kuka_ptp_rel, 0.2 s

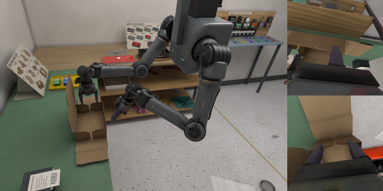R joints 34 -10 0 67 -35 -105 -50, 592 -120 905, -1 0 -100, -100 1 1, 80. L joints 8 20 -39 117 -10 -85 51, 465 85 922, 53 -3 -85, 4 100 -1, 0. Torso joints 486. Base. Camera 547 899 1632, -24 -79 -56, -96 26 5

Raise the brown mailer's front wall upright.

R: PTP_REL {A1 -0.23, A2 0.11, A3 -0.33, A4 0.55, A5 -0.04, A6 0.21, A7 0.26}
L: PTP_REL {A1 -5.57, A2 -6.91, A3 14.42, A4 -0.82, A5 -3.77, A6 -0.97, A7 -11.11}
